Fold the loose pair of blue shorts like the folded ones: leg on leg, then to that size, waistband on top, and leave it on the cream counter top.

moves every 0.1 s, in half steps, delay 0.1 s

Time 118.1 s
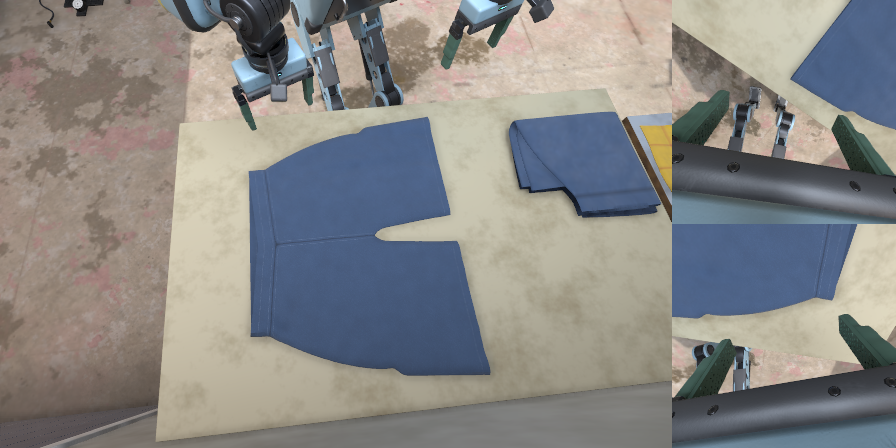C569 R472634356500600501413501451110e411580402 L569632392500600501413500451110e623589445

hold
B503498497
B510494487
B520488475
B530481463
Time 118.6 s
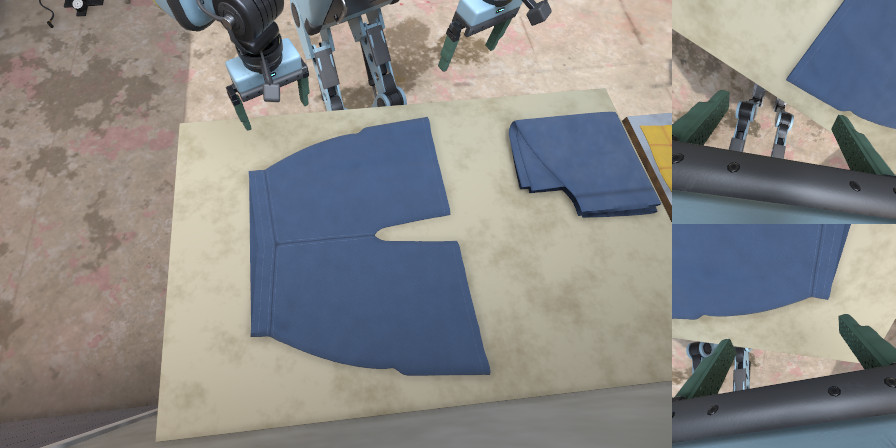C569 R467633354500600500411500455110e408580402 L565631386500600500411500454110e620589436

B539475453
B545470443
B550466437
B552465434
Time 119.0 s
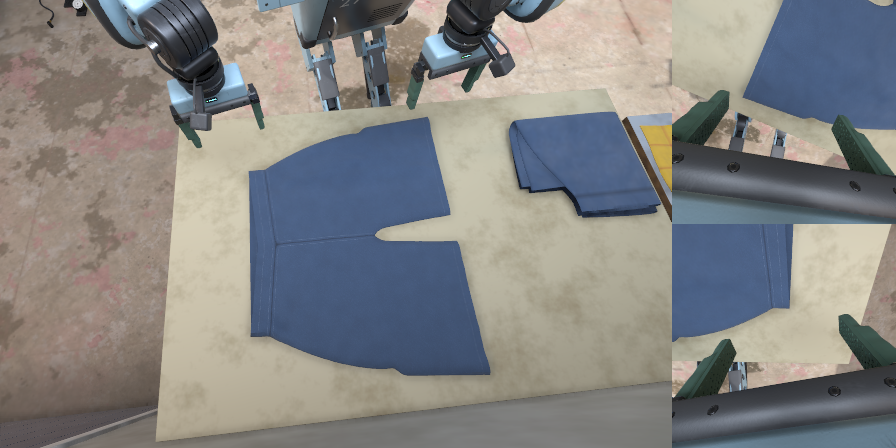C569 R441634340500600500405500470110e391580398 L543632356500600501405500470110e606589397

B553464433
B552465433
B549467437
B545470443
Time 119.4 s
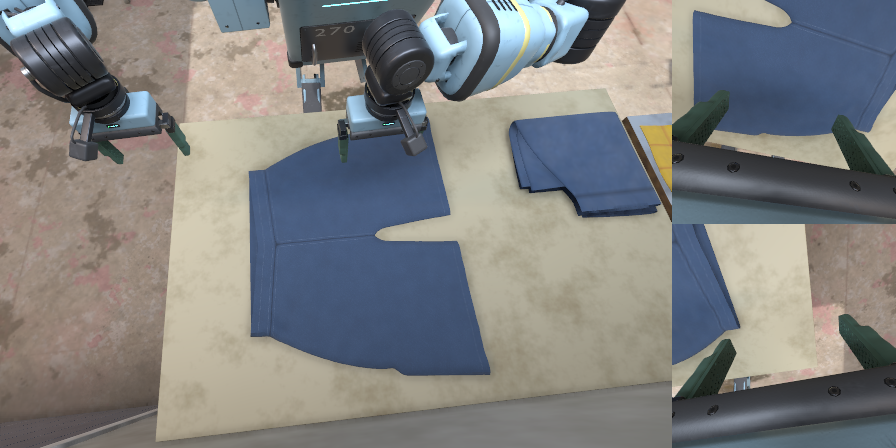C569 R407634331501600500400501490110e370580398 L510632326500600501401500490110e581589354

B539474450
B532479460
B523485472
B513492483
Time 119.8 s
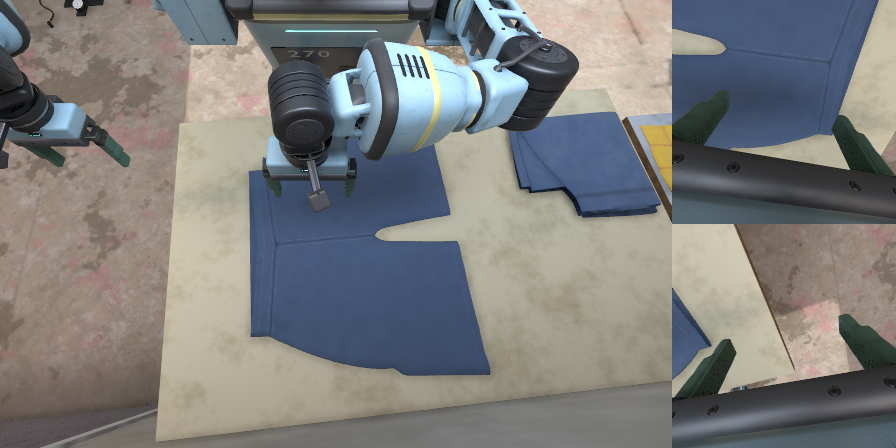C569 R385634329501600500400501503110e356580400 L486632311501600501400501502110e560589330

hold
hold
hold
hold
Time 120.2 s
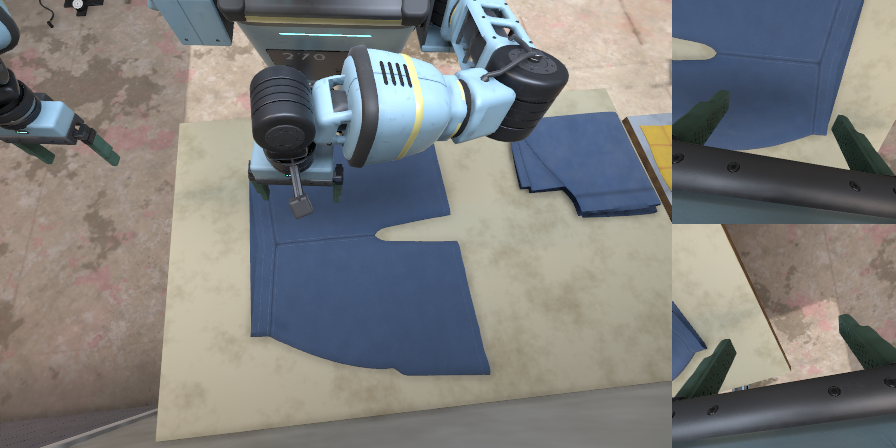C569 R384633330500600500400500504110e356580401 L485632311500600501400500503110e559589328

hold
hold
hold
L518508486498500499497
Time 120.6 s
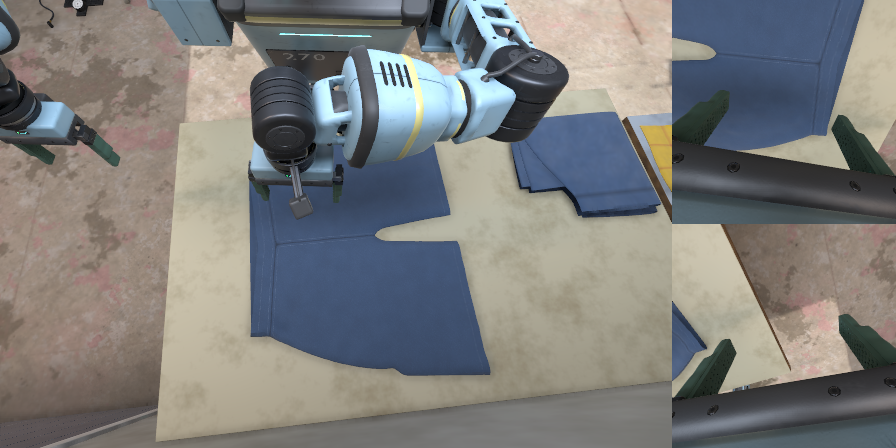C569 R384634330501600500400501504110e356580401 L485632310500600501400500503110e559589328

L534516472496498499494
L547520465496498501500
L550520461496498501496
L555522457494498500500
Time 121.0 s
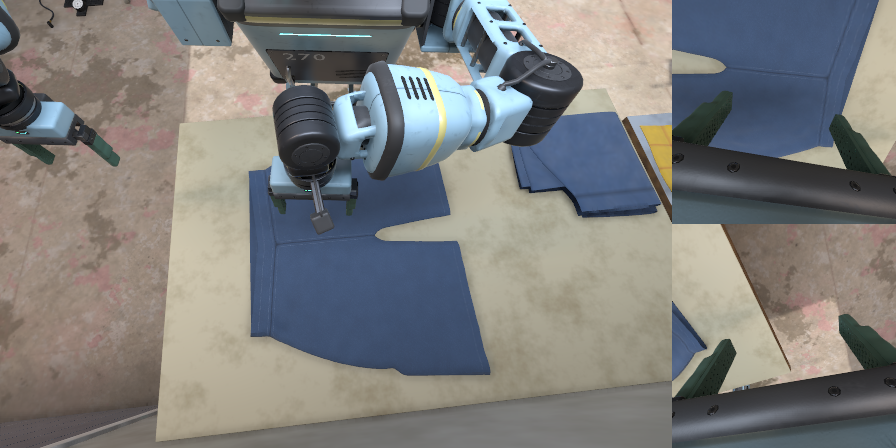C569 R384634329501600500400501504110e356580401 L494636303500600498400500502100e567592328

L558526453494496500495
L563528450494496498500
L565528449492498498495
L568528448492498500500
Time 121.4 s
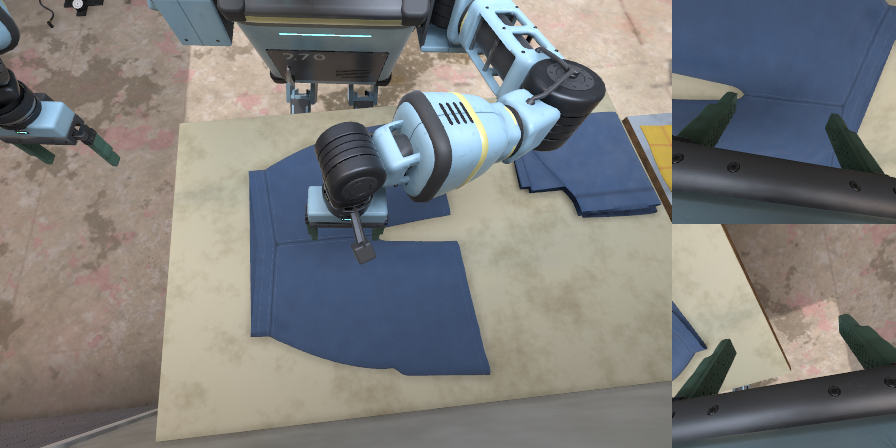C569 R384634329501600500400501504110e356580401 L508642292501600493400501500090e577596329

L568530446492496500495
L571532442492496500500
L574532441492496500495
L574530441492496500500e538512512
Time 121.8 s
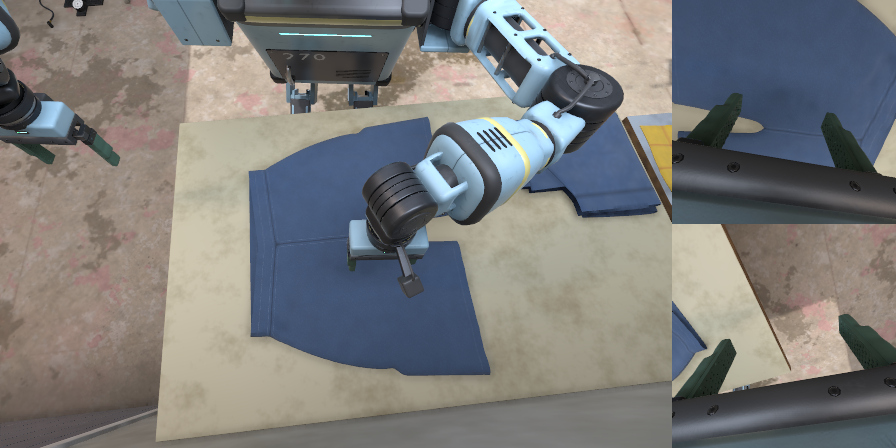C569 R384634329501600500400501504110e356580401 L523649280501599487400500497080e586600331

L573532443492498500495
L573530445492498500500
L571530444494496500495
L568528446494496498500
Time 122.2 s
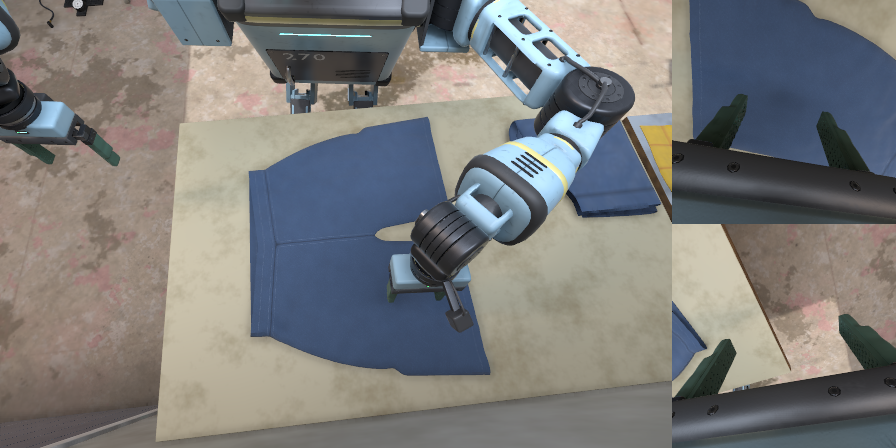C569 R384634330501600500400501504110e356580401 L539655268501598482400500495070e593604333

L566528447492496498496
L563526450492496500500
L560526454494498500497
L555524457494498500500
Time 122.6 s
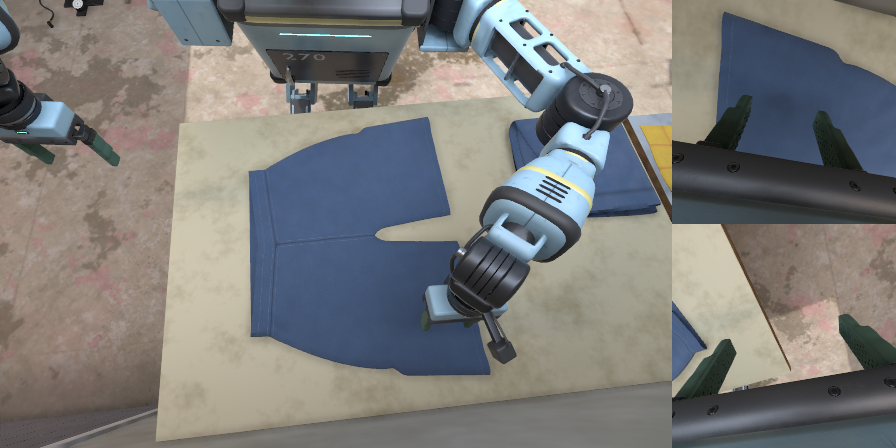C569 R384634330501600500400501504110e356580401 L553662257502597477400500492063e595608334

L550522459494498500497
L545520464494498498500
L539514469494498498500
L523508483
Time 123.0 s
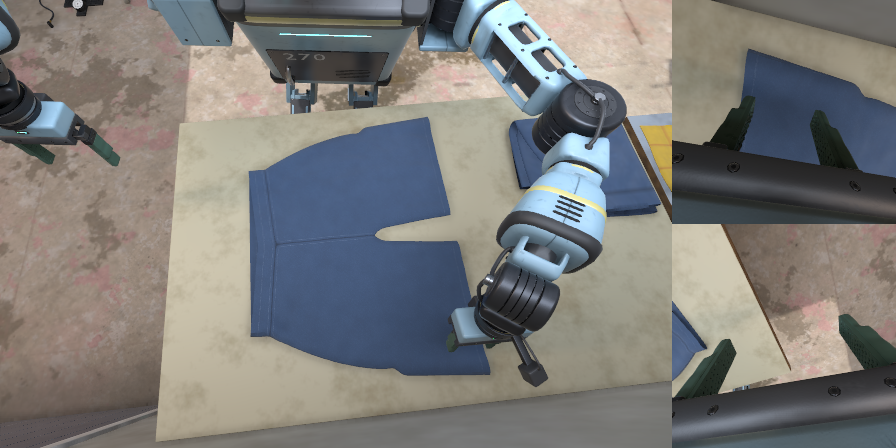C569 R384634329501600500400501504110e356580401 L564666249503596473400500491060e595611334

L507504496
hold
hold
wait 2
R498500501499502498500
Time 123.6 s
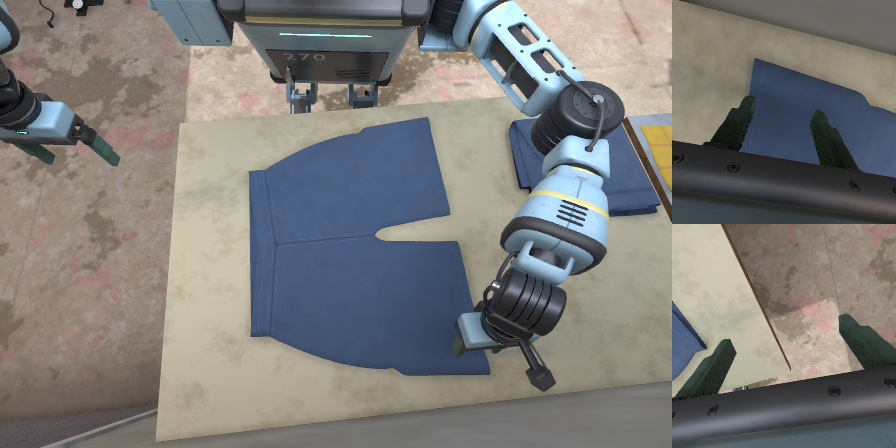C569 R384634329501600500400501504110e356580401 L565666248503596472400500491060e595611334

R496502501
R494504500497502495500e496508509
R492506500496504493500e494512513
R491506502496506491500e492518516
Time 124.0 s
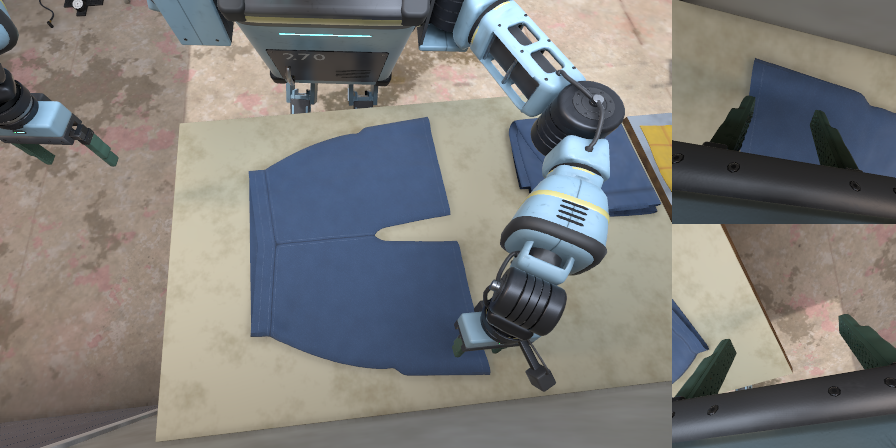C569 R382634330504600498400504506110e355582403 L565666248503596472400500491060e595611334

R489508501495506488500e490526516
R490508499493506486500e489528518
R492512498494506484500e488536515
R495514497494506484500e488540515
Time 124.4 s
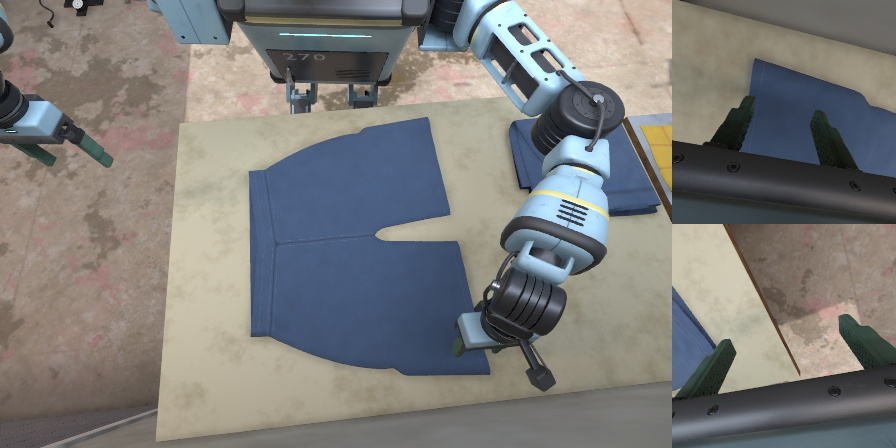C569 R381636330515599494402515510110e352589407 L564666248503596472400500491060e595611334

R497518495492504481500e488546513
R502518492491504479500e490546514
R509518488491504479500e491548510
R515520483492502477500e492558498
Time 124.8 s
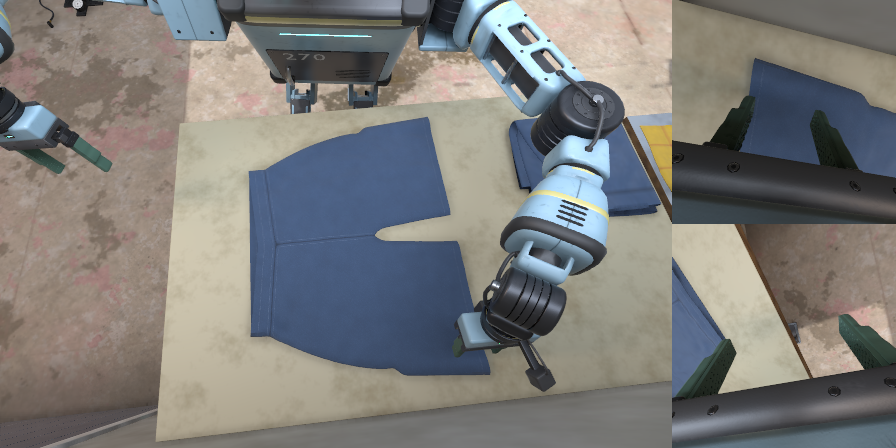C569 R381640328529595487406531512110e350599410 L564666248503596473400500491060e595611334

R521522477490498477500e493562494
R530522473490496477500
R539516469490496477500e499558479
R547516465490494475500e503554472
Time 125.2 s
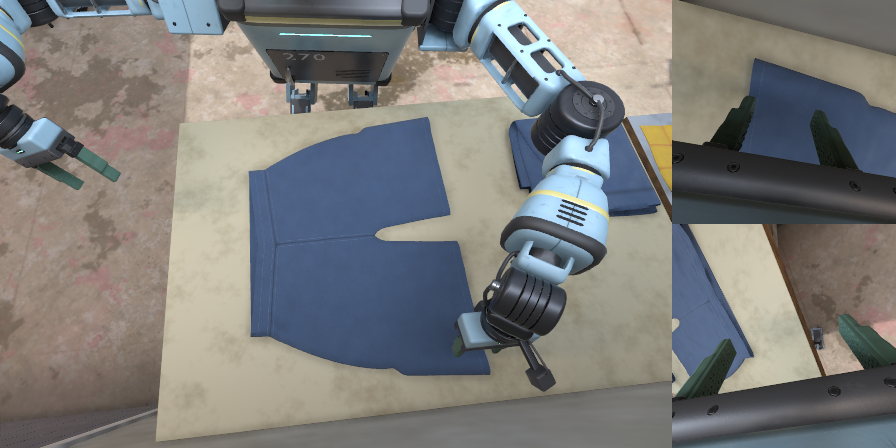C569 R388645322546587481413548507110e349613407 L564666248503596472400500491060e595611334

R556510459490490475500e506550460
R567508458490488477500e511550451
R574500455489486479500e514544448
R583498454491484481500e518538439
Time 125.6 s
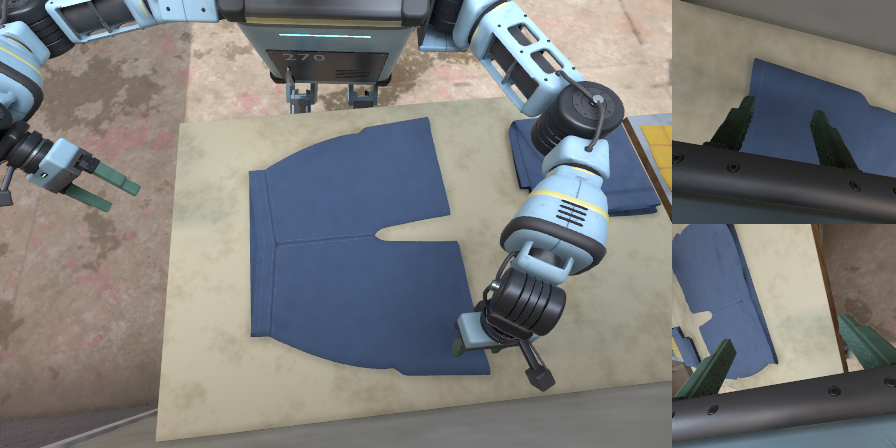C569 R403646313563575480423563495110e351624397 L564666248503596472400500491060e595611334

R587496453492484483500e525536430
R589494453495484488500e528526427
R592498456498484491500e534518420
R594502457503484497500e541512414
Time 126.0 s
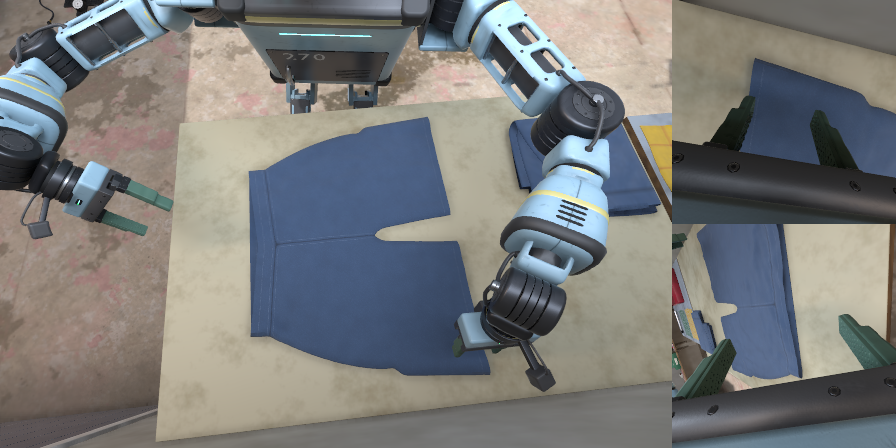C569 R423645303572568486430570483110e358630380 L564666248503596473400500491060e595611334

R594508459507486504500e549502409
R592514458510488511500e552490412
R586518463512492518500e558480414
R581518466512494524500e563472417
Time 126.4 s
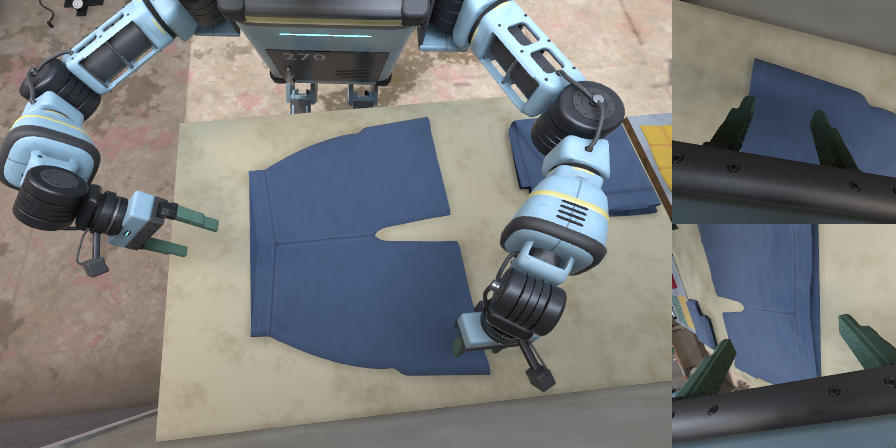C569 R443648294567574499427566481110e370628360 L564666248503596472400500491060e595611334

R572518469511496528500e566466422
R562516471509498529500e565462433 L500500500
R553512473506500533500e565458441
R544508474503502534500e563454450
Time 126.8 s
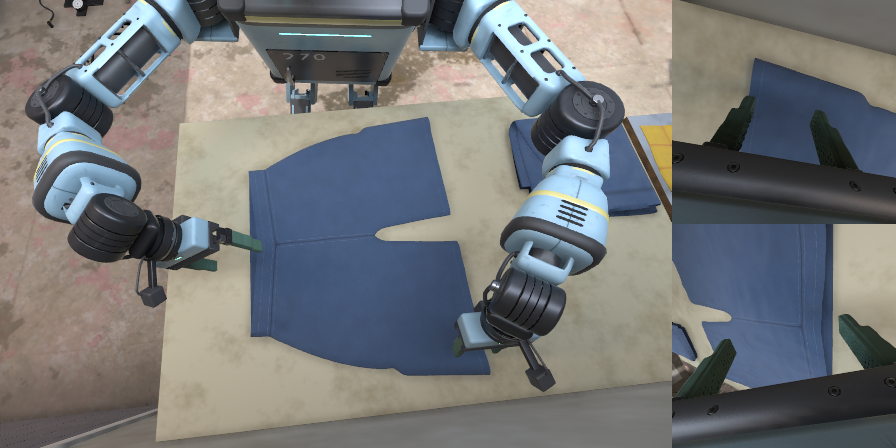C569 R457652287548587505414548484110e384620345 L564666248503596472400500491060e595611334

R537504477501502535500e563452457
R529498477498504532500e559454464
R523496477496504530500e552456475
R518494480494506530500e552458476
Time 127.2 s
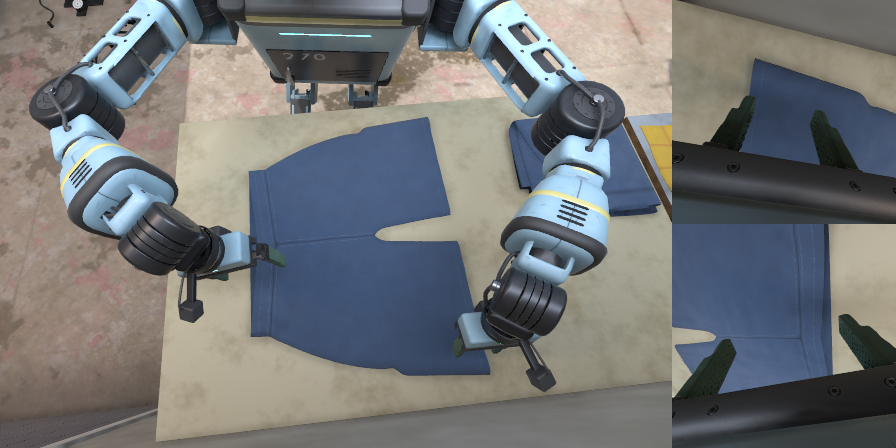C569 R464652282525597504404525486110e398610337 L564666248503596473400500491060e595611334

R513488481493506527500e543464485
R508488484492504523500e536468489
R506488485493504519500e534470490
R503490488494504515500e527476493
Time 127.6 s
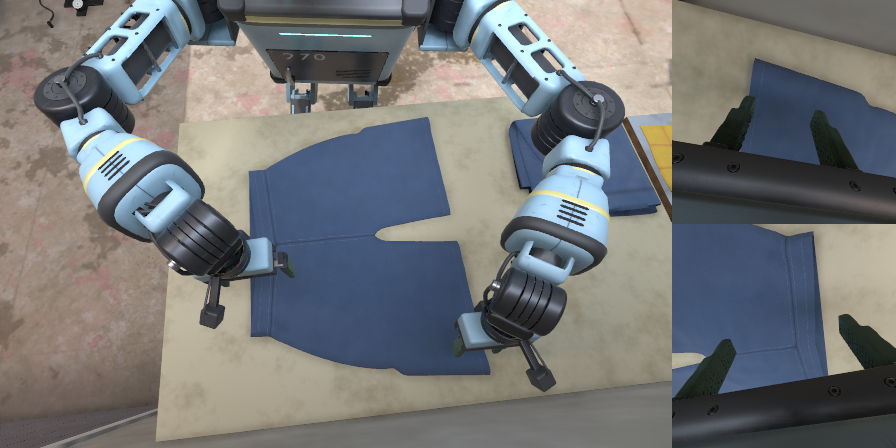C569 R466649278507600497401507489110e407603334 L564666248503596472400500491060e595611334

R502492492495504511500e518482496
R502494494498502508500
R501496496499500504500
hold
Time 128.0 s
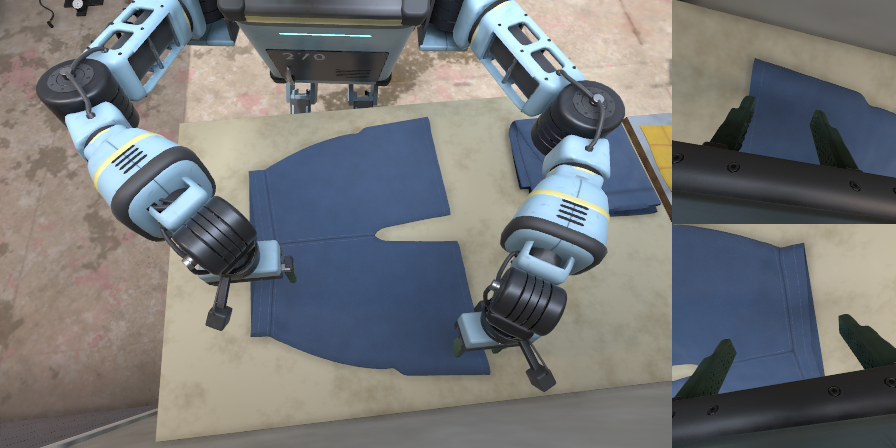C569 R466648277501600495400500490110e410600333 L564666248503596472400500491060e595611334

R500500500
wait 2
R501510488500500500494 L500504494
R503520474502500501486 L501510488502500501500
R503530466 L500514485504500501500
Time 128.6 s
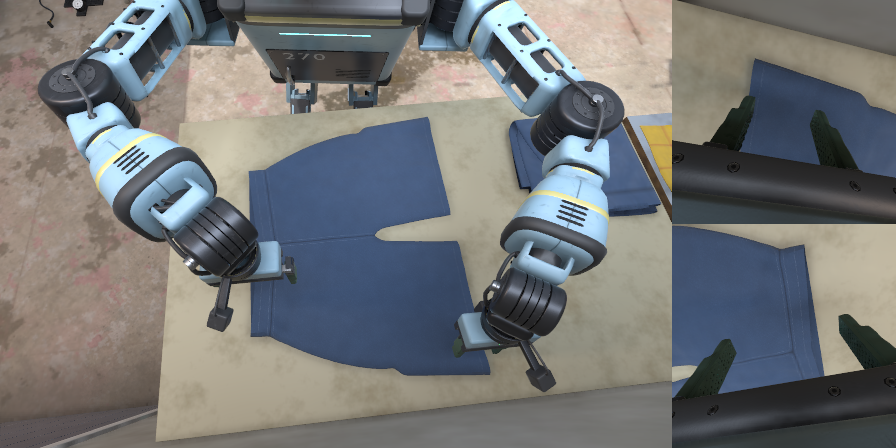C569 R466649275500600495400500490097e412601332 L564667248503596473400500491060e594611333

R503532466502500501490 L500514484504500501500
R503536466 L502516484504500501500
R503540466502502501489 L502518486504500499500
R502544468 L501520488504500499500
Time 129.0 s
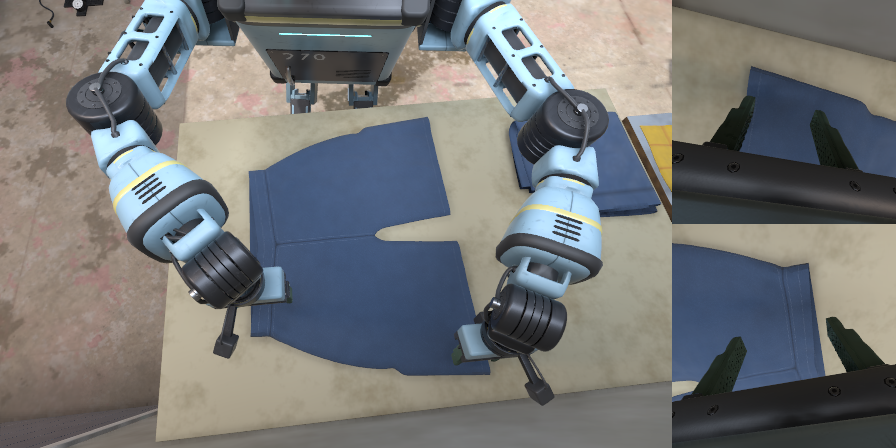C569 R467656267500600497400500490079e421606330 L565670244502597476400500491060e587613330

R502546469502500501490 L501522488
R502546476 L501522490504500501500
R503550482502500501495 L500522492
R502550486 L500522494
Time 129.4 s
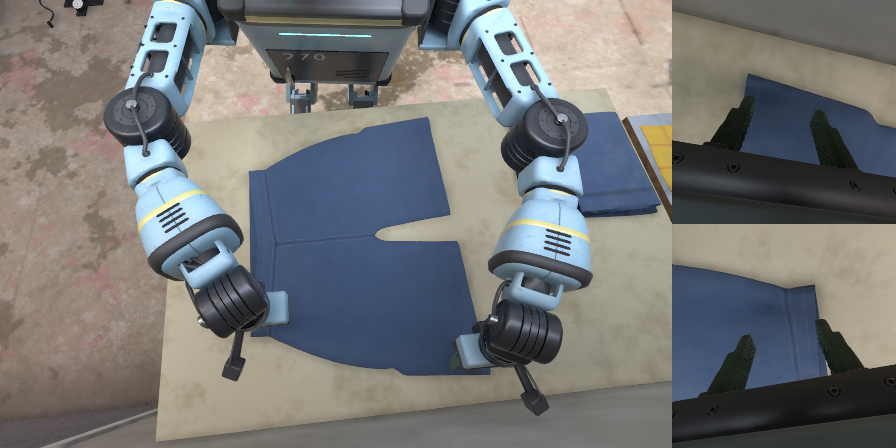C569 R468667262500600499400500491060e430612329 L565675242502598479400500491060e581616328

R501546488 L502522494
R500544492500500500500 L501520496
R501544496 L501520498
R501540498 L501518498
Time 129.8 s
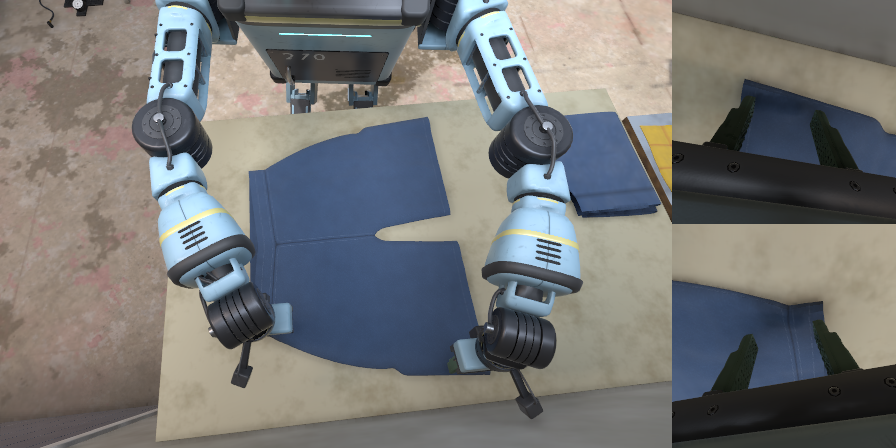C569 R468677259500600500400500491060e435618329 L565680241502598479400500491060e578618328

R501534498 L501516498
R501520498
L500502500
L500500500
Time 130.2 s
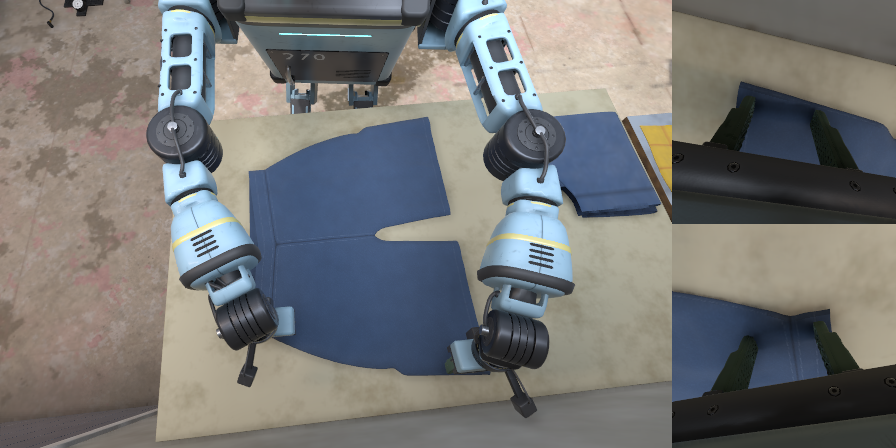C569 R468683259500600499400500491060e437620330 L565682240502598479400500491060e577619328

hold
R500502500 L500502500
R500506500 L500506500
R500510500 L500510500
R500508500 L500508500
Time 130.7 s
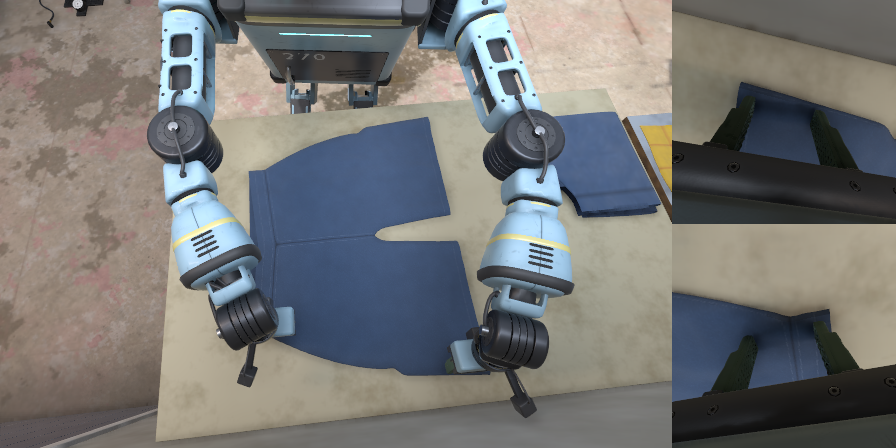C569 R468684259500600499400500491060e437621330 L565683240502598479400500491060e577620328

hold
hold
R500504500 L500502500
R500506500 L500504500
L500504500
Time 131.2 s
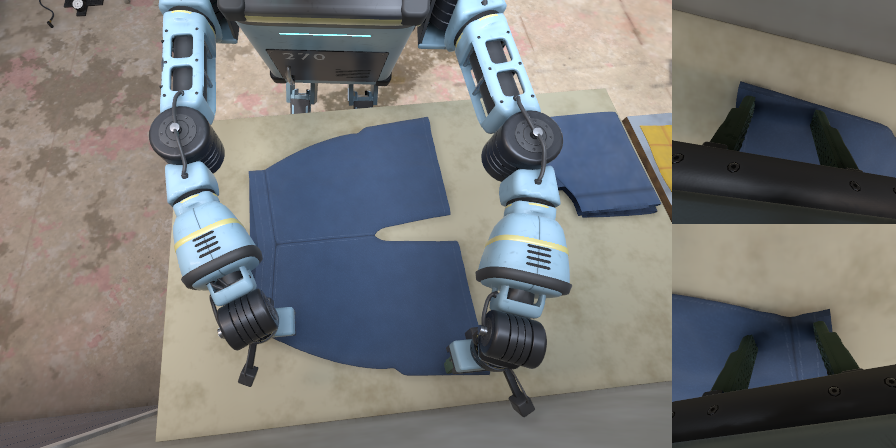C569 R468684259500600499400500491060e437621330 L565684241502598479400500491060e577621328

hold
hold
L498502499
L498504499
L500504500
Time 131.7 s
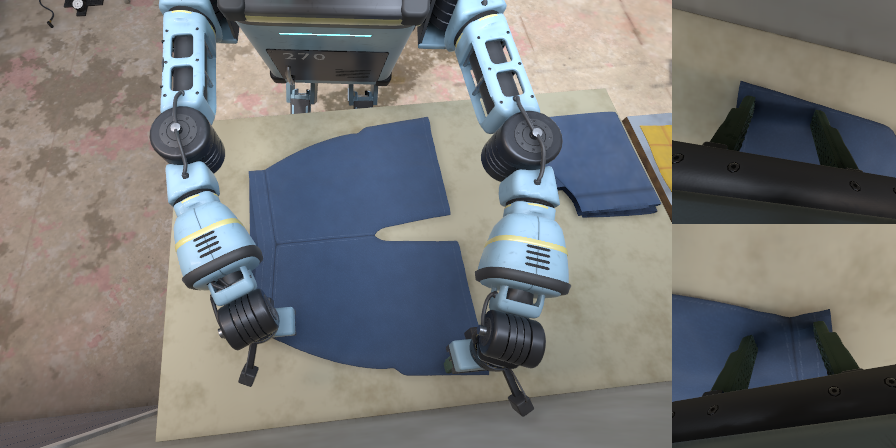C569 R468684259500600499400500491060e437621330 L565685241502598479400500491060e577621328

hold
hold
L501506498
hold
L500506500
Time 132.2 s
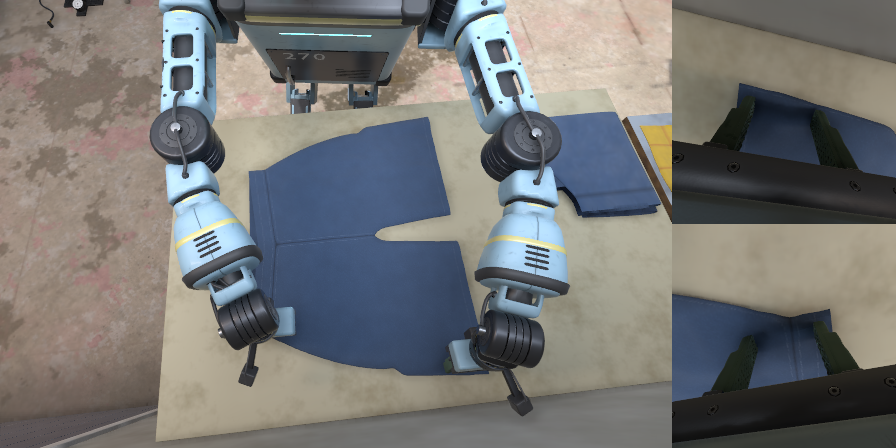C569 R468684259500600499400500491060e437621330 L565685240502598479400500491060e576621328

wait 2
L500508500
L500510500
hold
L500510500502500501500
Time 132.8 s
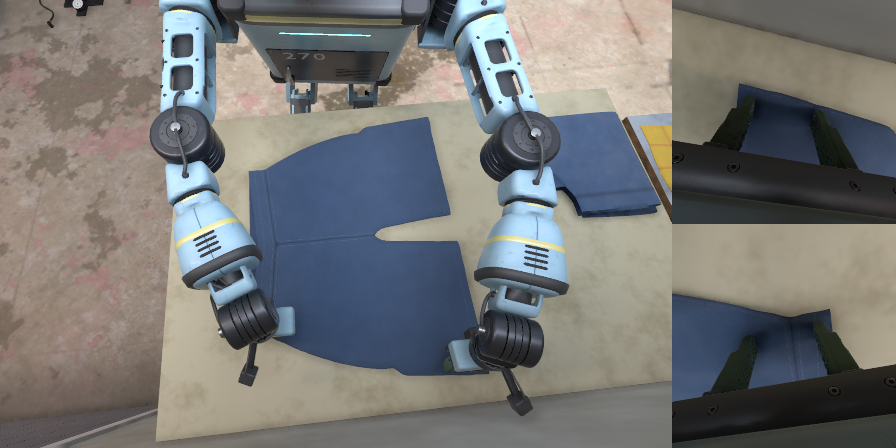C569 R468684259500600499400500491060e437621330 L565685241502598478400500491060e577621328

hold
hold
R502506501502500499494 L498510499500500500493
R504506499502500499490 L496510499500500500490
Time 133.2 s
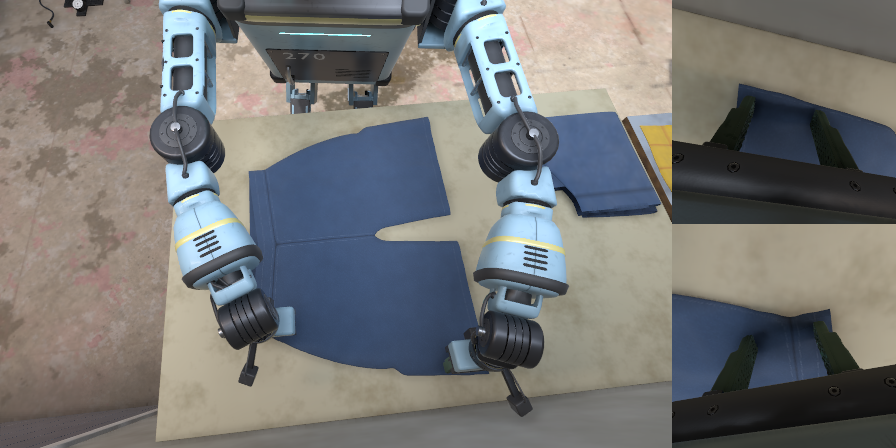C569 R468684259500600500400500491056e438621330 L565685241502598479400500491058e576621327

R508506500500500500490 L494510498502500501490
R508506500500500500490 L496510499502498501490
R506504500 L494510498
R506504500501500498495 L496510499500500500495
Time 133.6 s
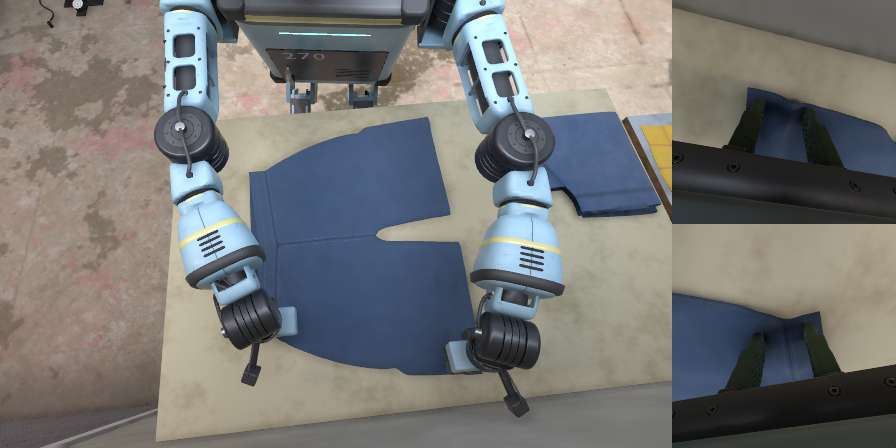C569 R469684259499600500400499491040e440621330 L564685240502598479400500490040e574621327

R508506500 L494510498
R506506500500500500494 L494510498500500500494
R508506500 L492510500
R506506500501500498494 L494510498500500500494
